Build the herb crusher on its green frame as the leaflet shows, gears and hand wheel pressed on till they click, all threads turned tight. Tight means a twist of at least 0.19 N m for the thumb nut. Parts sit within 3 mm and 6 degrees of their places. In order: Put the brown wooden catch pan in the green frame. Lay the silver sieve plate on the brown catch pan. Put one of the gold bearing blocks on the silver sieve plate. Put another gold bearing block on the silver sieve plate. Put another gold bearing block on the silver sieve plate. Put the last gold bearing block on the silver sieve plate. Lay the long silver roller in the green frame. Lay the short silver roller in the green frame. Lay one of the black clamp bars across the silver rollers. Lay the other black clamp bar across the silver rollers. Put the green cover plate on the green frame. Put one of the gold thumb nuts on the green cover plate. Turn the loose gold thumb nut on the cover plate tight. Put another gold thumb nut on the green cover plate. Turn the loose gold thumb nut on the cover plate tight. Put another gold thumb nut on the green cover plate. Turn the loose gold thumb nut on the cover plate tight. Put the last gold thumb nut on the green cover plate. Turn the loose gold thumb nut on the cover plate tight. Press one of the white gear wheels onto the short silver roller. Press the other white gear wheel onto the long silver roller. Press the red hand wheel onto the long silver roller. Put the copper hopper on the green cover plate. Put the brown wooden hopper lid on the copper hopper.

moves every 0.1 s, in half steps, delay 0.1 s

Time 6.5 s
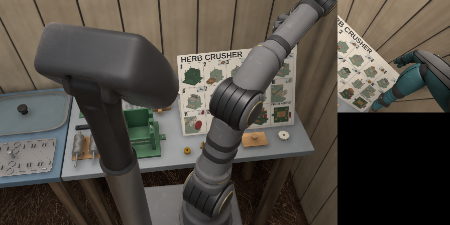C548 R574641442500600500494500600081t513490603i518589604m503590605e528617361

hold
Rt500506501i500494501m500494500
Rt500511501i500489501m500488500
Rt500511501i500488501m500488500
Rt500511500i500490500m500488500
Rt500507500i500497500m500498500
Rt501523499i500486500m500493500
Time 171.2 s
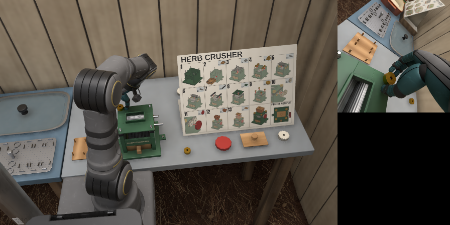C548 R447703441500600500400500501030t513518604i518560605m504561605e458619379

R502500501500356500500
R502500501500370500500
R501498502498388501500
R501498502498422499500
hold
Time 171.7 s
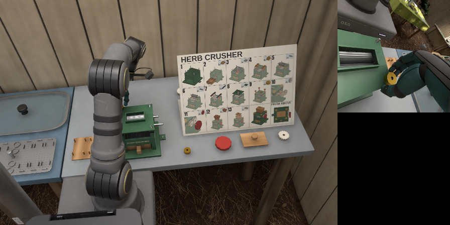C548 R447703441500600500440500420030t513518604i518560605m504561605e458625393

hold
hold
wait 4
R500500500
hold
hold
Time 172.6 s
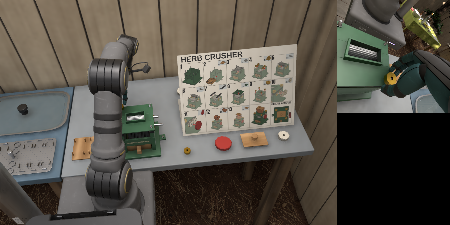C548 R447703441501600500449500414030t513518604i518560605m504561605e457626393

R500500500500502500500t500504500i500496500m500496500
R502502499500504500500t500505500i500495500m500495500
R502502499500508500500t500505500i500495500
R502500499500510500500t500504500i500495500m500495500
R500498500500512500500t500504500i500495500m500495500
R500498500500516500500t501500500i500499500m499500500
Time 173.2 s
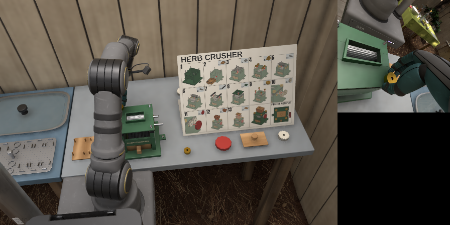C548 R447703440501600500445500416020t512522605i518555606m504555606e458626393

R501500502502536499500t501506499i499496499m500499499
R502500501502562501500t501512496i499493497m500498498
R502500499502598501500t501515495i499490497m500496498
R500498500501628502500t501509497i500494498m500497499
R500498500500646500500
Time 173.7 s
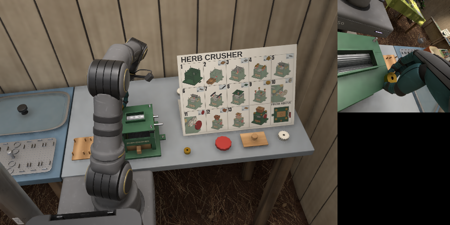C548 R447703440501600500408501461018t512524604i518555605m503555605e459622386

R498498501500654500500t502509498i499493498
R501498502501656502500t502511497i499492498
R501498502501656502500t502513497m500497499
R501498502501656502500t502514496i499491497m500497499
R501498502502654499500i499490497m500496499
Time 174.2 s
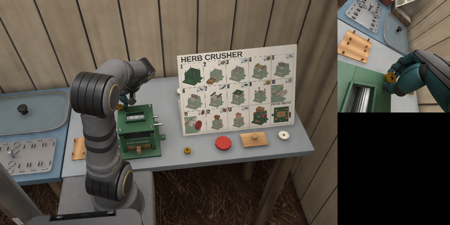C548 R447703440500600499424501565018t513524604i518554605m503554605e454615364

R502498501502640499500t502514496
R503498503502624499500
R503498503502612499500
R503496503502606501500e409516463
R501494504504602501500
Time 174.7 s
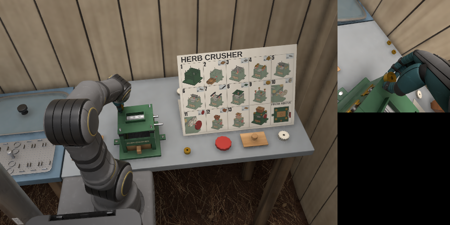C548 R446703440500600499492501600018t513524604i518555605m503554605e444615348

R501496504502604499500
R501496504500618500500
R503500503500636500500e289626520
R503502503500650500500
R503504503500656500500
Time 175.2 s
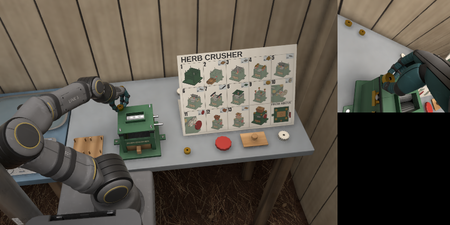C548 R447703441500600501570499571018t513523604i517554605m503553605e407633349

R503504503500658500500t501515495
R504502501500656500500
R502502501500638500500
R502502501499612502500
R502500499499574502500i500493498m500499500
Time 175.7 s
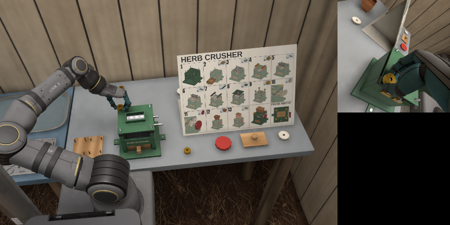C548 R447703441501600500597499477017t511522604i517552605m503552604e394654370

hold
hold
hold
R500500500501500502500
Rt505517496
hold
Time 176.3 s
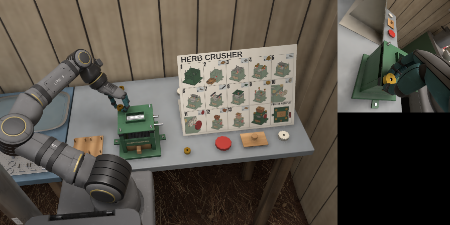C548 R447703441501600500592499461018t510522604i518552605m503552605e394655375

Rt503509498i500496499m500499500
R501498502t500501500i500499500m500499500
R501498502501486502500t499499500i500501500m500501500
R501498502501462502500t499499500i500502500m500502500e493492464
R498496501501428502500t500499500i500503500m500503500
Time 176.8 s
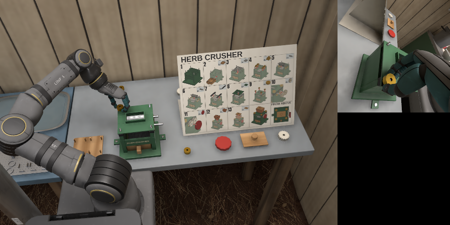C548 R447703441501600500594499467021t510520605i518553605m503553605e394655374

R498496501501392502500t500498500i500503500m500504500
R498496501500368500500t501496499i500506500m500506500
R500498500500356500500t502498500m500506500
R500500500499352498500i500504500
R500498500499352498500
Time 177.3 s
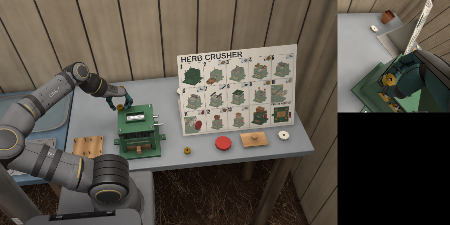C548 R447703441500600500591500541030t511517604i518559605m503560605e400640353

R499500498500358500500i500501500
R499502498500370500500
R502508499500382500500e684412499
R502510499499392498500e657444513
R504508501499396498500e626466524
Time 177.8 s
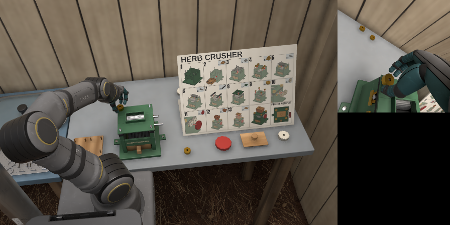C548 R446702441499600500519500598031t512517605i518560605m503561605e436617347

R504506499499398498500
R504504501499386498500
R502500501500372500500
R503498503502360499500
R505498503502354501500
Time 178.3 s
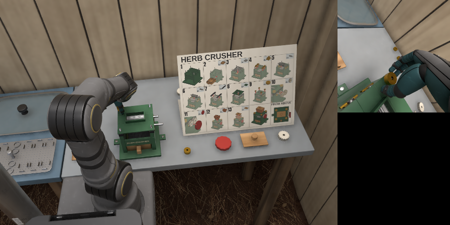C548 R446703440501600499443501582031t512517605i518561605m503561605e452614358

R505498503501350502500
R506500500498350501500
R506500500498350501500
R504500501498352501500
R504500501498352501500
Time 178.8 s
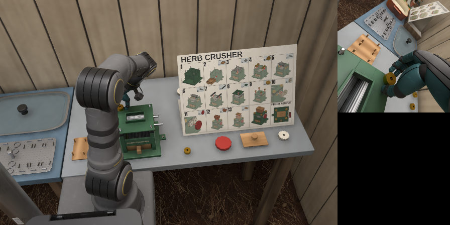C548 R447703440501600500402501481031t512517605i518561605m503561605e459619381

R502500501498352501500
R502498501500366500500
R502498501499386498500
R501498502499422498500
R501498502499456498500
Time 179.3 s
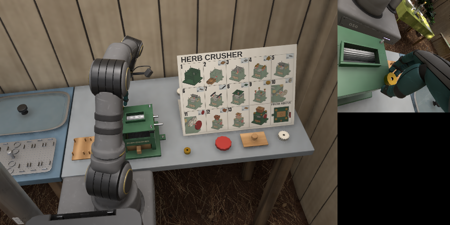C548 R447703440500600500449500414031t512517605i518561605m503561605e458626393

hold
hold
hold
Rt501502500
Rt501506500i500496500m500496500
R500502500
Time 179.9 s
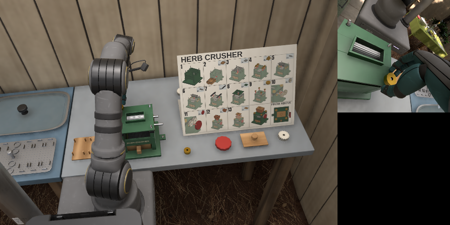C548 R447703441501600500460500408030t512518605i518560605m503561605e458626394

Rt500505500i500496500m500496500
Rt500505500i500496500m500496500
Rt500499500i500496500m500496500
Ri500496500m500496500
Rt500503499i500499500m501500500
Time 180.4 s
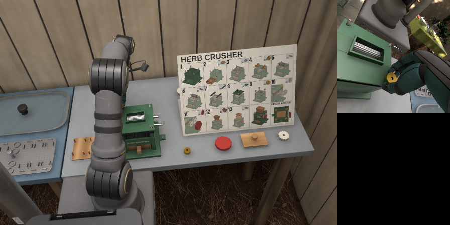C548 R447703440501600500460500408021t513521605i518554605m503554605e458626394

Rt501513497i499496498m501499499
R502500501t501521494i499491497m501496498
Rt502523492i499487496m500494498
R500498500500520500500m500493498
R499498498500546500500i500487496
R499500498500584500500t500516495i500489497m500494498
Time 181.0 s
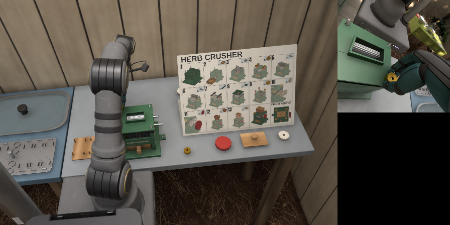C548 R447704441501600500452500412016t514526604i518554605m503555605e458626393

R499500498501614502500t500514496i499491497m500495498
R500500500501634502500i499492497
R498498501502644501500t501515495
R499498502500646500500t501518494i499491497m500494498
R499498502500646500500t502519493i499489496m501493497
